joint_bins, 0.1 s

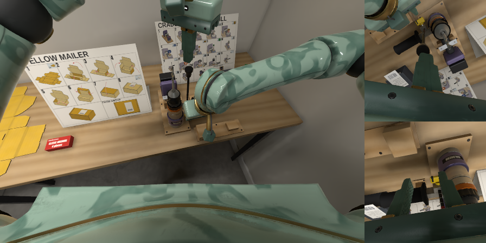R joints 97 26 -104 129 91 -95 122, 374 -57 161, 34 8 -94, -25 97 0, 42. L joints 105 6 -76 84 148 -134 98, 432 -20 349, 0 0 -100, 52 85 0, 0. Torso joints 394. Base. Camera 115 -1 554, 51 -1 -86, -1 -100 0

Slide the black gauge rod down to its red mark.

127 125 127 128 123 126 134 97 128 128 128 129 127 129 128 1 128 128 128 128
